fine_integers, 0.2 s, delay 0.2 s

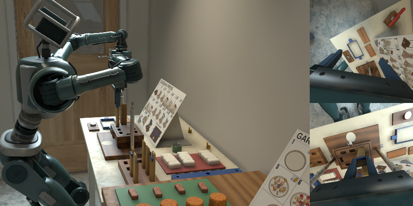R 352 38 210, 0 0 -100, 1 100 0, 27. L 440 383 305, 0 0 -100, 77 -63 0, 110. Base. Camera 39 -1617 658, 28 92 -26, 96 -28 3
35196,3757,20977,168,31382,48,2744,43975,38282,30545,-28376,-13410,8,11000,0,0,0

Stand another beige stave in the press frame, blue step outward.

35200,3740,18928,153,31395,61,1944,43971,38275,30551,-28375,-13410,7,11000,-5,3,0
